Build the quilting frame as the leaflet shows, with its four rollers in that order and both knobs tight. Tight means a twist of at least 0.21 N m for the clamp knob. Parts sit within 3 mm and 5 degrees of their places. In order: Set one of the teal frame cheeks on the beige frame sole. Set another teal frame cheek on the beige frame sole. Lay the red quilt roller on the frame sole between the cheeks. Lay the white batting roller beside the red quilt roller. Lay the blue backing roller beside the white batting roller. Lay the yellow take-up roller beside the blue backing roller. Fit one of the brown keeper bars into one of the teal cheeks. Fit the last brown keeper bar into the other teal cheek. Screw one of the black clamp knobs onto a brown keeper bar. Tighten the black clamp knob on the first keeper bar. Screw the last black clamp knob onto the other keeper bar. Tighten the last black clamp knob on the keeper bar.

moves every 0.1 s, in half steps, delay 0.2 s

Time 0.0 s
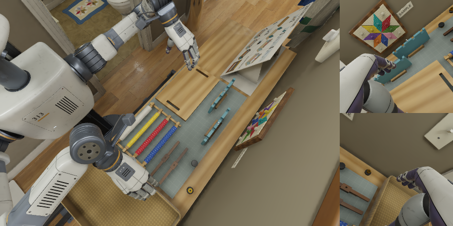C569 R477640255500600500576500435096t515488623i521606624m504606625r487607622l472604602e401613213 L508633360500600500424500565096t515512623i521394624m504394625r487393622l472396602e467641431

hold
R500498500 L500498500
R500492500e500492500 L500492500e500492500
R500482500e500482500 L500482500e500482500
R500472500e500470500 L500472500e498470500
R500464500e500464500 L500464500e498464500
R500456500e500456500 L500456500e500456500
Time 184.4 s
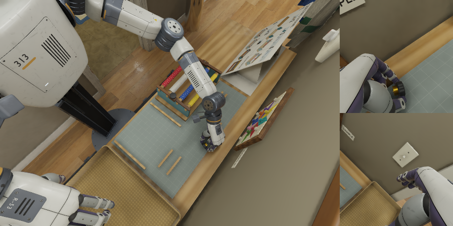C569 R457591243500600500590500456096t515488623i521606624m504606625r487607622l472604602e378575201 L539694287469593479444500583014t515473624i515433625m506455563r490457556l478458551e497627384

Lt500508500i500492500m500501504r500501502l501501502
Li500494500m500500506r500501506l501501505
Lm500500506r500501505l501501504
Lm500500506
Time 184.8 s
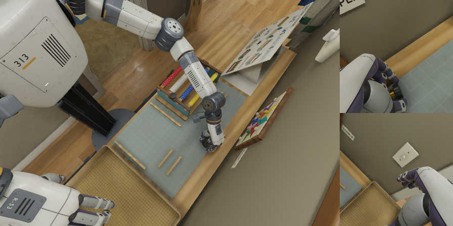C569 R457591243500600500590500456096t515488623i521606624m504606625r487607622l472604602e378575201 L539693287469593479444500583021t514478624i514428625m506456564r490459557l478459551e497627384

Lm500501505r500500502l500500502
Lm500501504r500500502
Lr500500502
Lr500500502l500500502
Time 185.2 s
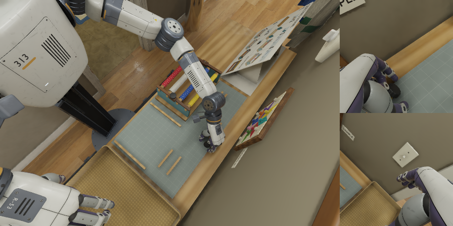C569 R457591243500600500590500456096t515488623i521606624m504606625r487607622l472604602e378575201 L539693287469593479444500583027t514482624i514424625m506456572r490460562l478460556e497627384

Lr500500502
Lr500500502
Ll501500501
L500494500502500498500t501498500i501502500
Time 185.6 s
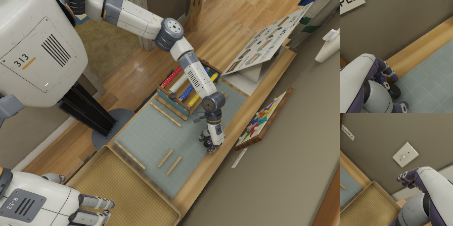C569 R457591243500600500590500456096t515488623i521606624m504606625r487607622l472604602e378575201 L539693287469593479444500583027t514482624i514424625m506457574r490460565l478461558e497627384

L500480498508498490500t501494500i501506500m500500498r500500499l501500499
L498470496516496480500t500500501i501500500m500500501r500500501l500500501
L494470494526492466500i500498500m500500501e528438504
L490478494535490455500r500500501e526438486
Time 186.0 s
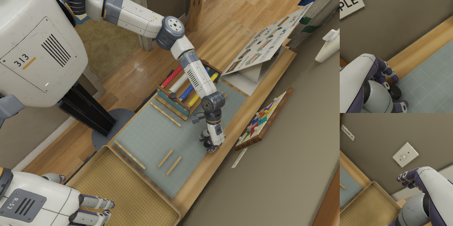C569 R457591243500600500590500456096t515488623i521606624m504606625r487607622l472604602e378575201 L539691287474595482443500582022t515479624i515428625m506457573r490460565l479461558e498625384

L492480492541488445500t500501500
L494484490545484443500
L496484488541486449500
L498488490531490462500
